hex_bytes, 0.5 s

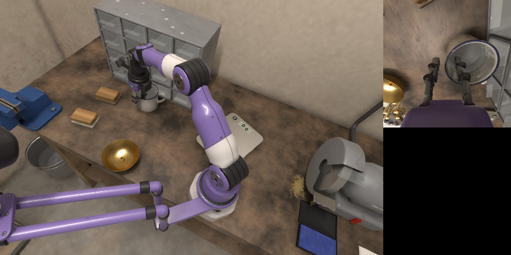R -134 578 521, -9 99 6, 59 0 81, 29. Camera 1525, 9 82 57, 99 -11 0

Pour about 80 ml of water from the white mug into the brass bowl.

800800800800800800F9E
